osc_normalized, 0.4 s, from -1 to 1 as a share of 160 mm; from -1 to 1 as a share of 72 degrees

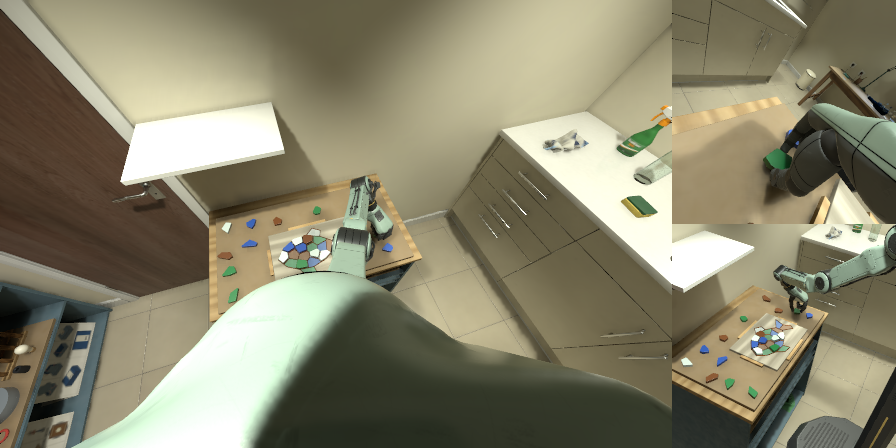R 561 -289 47, 0 0 -100, -83 -55 0, 16, tips 20 31 148, 20 81 150, 8 52 88, -13 49 78. Base. Camera 98 -12 936, 52 -9 -85, -17 -99 0

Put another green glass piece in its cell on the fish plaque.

[-0.025, 0.134, 0.213, 0.001, -0.002, 0.092, 0.98, 0.006, 0.010, 0.004, 0.004, -0.006, 0.003, 0.001, 0.002, -0.028, 0.000, 0.000, -0.022, 0.000, 0.000, 0.000]
